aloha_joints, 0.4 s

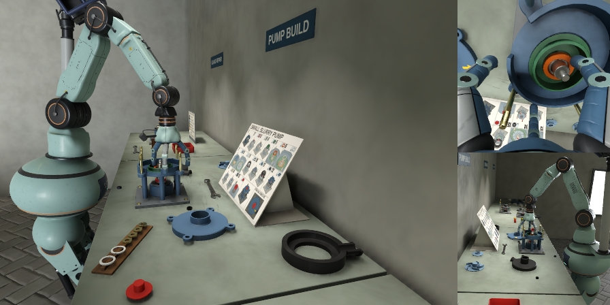R joints 30 19 121 5 36 -109, 350 -206 980, 1 0 -100, 26 97 0, 128, tips 0 -72 146, 62 36 146, -62 36 147. Torso joints 312. Base. Camera 283 -1247 1258, 27 94 -22, 96 -27 1
[0.528, 0.329, 2.114, 0.080, 0.620, -1.903, 0.90, 0.000, -0.072, 0.146, 0.062, 0.036, 0.146, -0.062, 0.036, 0.147, 0.312, 0.000, 0.000, 0.000]

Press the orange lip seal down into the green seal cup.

[0.527, 0.341, 2.119, 0.082, 0.603, -1.905, 0.90, 0.000, -0.072, 0.147, 0.062, 0.036, 0.146, -0.062, 0.036, 0.147, 0.312, 0.000, 0.000, 0.000]
